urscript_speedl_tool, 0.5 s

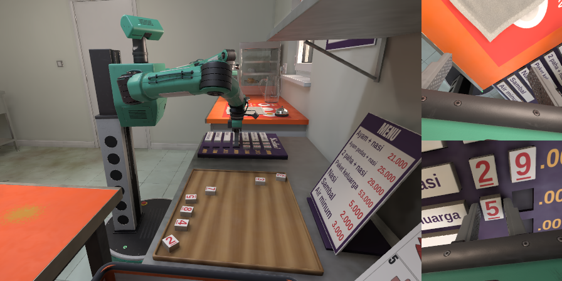R 124 386 1119, 0 100 0, -10 0 -99, 34. L 109 170 1491, 0 100 -1, 58 0 -81, 110. Base. Camera 424, -1 32 95, 100 2 0

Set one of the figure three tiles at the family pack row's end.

speedl(in_tool([0.002, 0.004, -0.040, 0.00, 0.00, 0.02]), a=5) # right
rq_move(176) # right
speedl(in_tool([0.000, 0.000, 0.000, 0.00, 0.00, 0.00]), a=5) # left
rq_move(0) # left
set_base([0.000, 0.000, 0.000])
